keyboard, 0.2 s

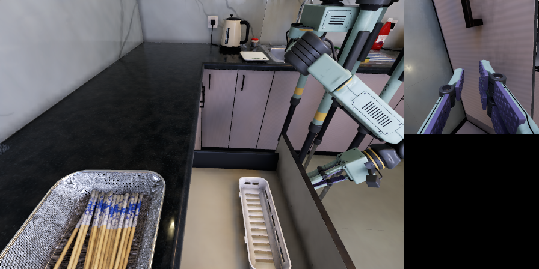R 365 478 393, -76 65 3, -63 -75 22, 22. Camera 1198, 1 60 80, 100 -1 0

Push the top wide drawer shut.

> a1 f5
